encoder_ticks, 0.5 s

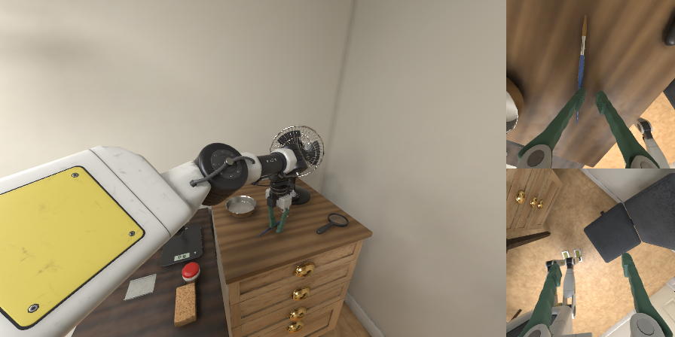R joints 25 137 34 126 -71 48 153, 404 -374 1173, 0 0 -100, 0 -100 0, 124. L joints 132 -3 -135 30 -73 44 100, 762 197 919, 0 0 -100, -44 -90 0, 22. Torso joints 381. Camera 222 40 1407, 83 41 -38, 44 -90 0
2328,3611,2437,3484,1238,2598,3789,124,3546,2011,511,2393,1220,2548,3191,22,381

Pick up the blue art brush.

2327,3611,2437,3484,1238,2598,3788,124,3544,2018,445,2388,1269,2601,3234,22,381
